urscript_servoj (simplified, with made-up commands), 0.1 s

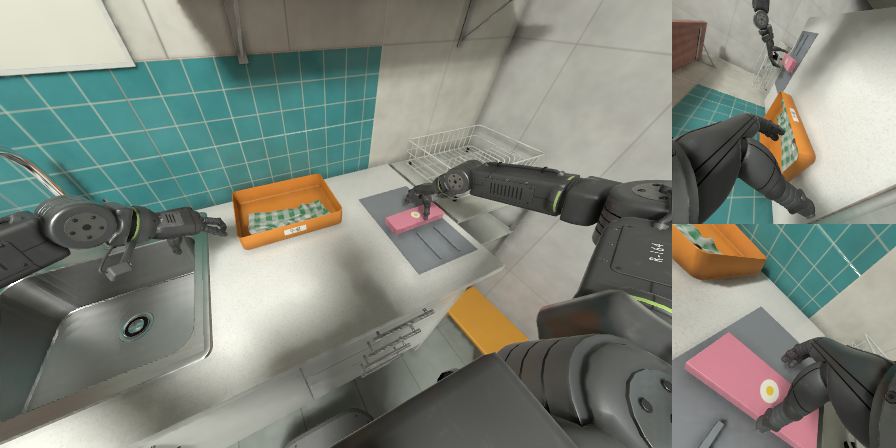R joints 104 78 -123 86 89 -34 8, 534 -493 59, 0 0 -100, 100 2 0, 74, tips 13 -4 105, 20 83 105, 5 83 105, -9 34 55, -18 33 50. L joints 97 51 -101 103 101 -37 -39, 555 116 153, 36 -3 -93, -16 98 -9, 81, tips 12 10 103, 20 -89 104, 6 -89 105, -8 -34 56, -18 -33 50. Torso joints 775. Base. Camera 129 -33 538, 65 -28 -70, -39 -92 0
right: servoj([1.8173, 1.3693, -2.1523, 1.4974, 1.5608, -0.5876, 0.1341])
right: rq_move(22)
right: set_thumb([0.013, -0.004, 0.105])
right: set_index([0.020, 0.083, 0.105])
right: set_middle([0.005, 0.083, 0.105])
right: set_ring([-0.009, 0.034, 0.055])
right: set_little([-0.018, 0.033, 0.050])
left: servoj([1.6956, 0.8867, -1.7661, 1.8058, 1.7549, -0.6536, -0.6796])
left: rq_move(0)
left: set_thumb([0.012, 0.010, 0.103])
left: set_index([0.020, -0.089, 0.104])
left: set_middle([0.006, -0.089, 0.105])
left: set_ring([-0.008, -0.034, 0.056])
left: set_little([-0.018, -0.033, 0.050])
set_torso([0.775])
set_base([0.000, 0.000, 0.0000])

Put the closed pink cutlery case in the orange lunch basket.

right: servoj([1.7996, 1.3668, -2.1588, 1.4960, 1.5564, -0.5638, 0.1396])
right: set_middle([0.005, 0.082, 0.105])
left: set_thumb([0.013, 0.011, 0.103])
left: set_ring([-0.008, -0.034, 0.055])
set_base([0.000, 0.000, 0.0003])
